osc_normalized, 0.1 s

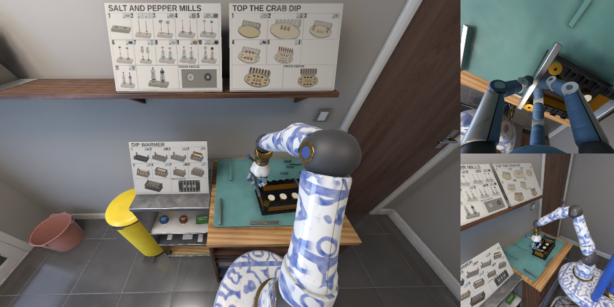R 511 4 138, 0 0 -100, 4 -100 0, 4, tips 0 -15 146, 7 5 144, -3 5 145. Base. Camera 25 150 754, 76 -1 -65, -2 -100 0

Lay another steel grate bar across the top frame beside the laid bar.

[-0.015, -0.145, 0.026, 0.000, 0.000, 0.000, 0.84, 0.000, 0.000, 0.000, 0.000, 0.000, 0.000, 0.000, 0.000, 0.000, 0.000, 0.000, 0.000]
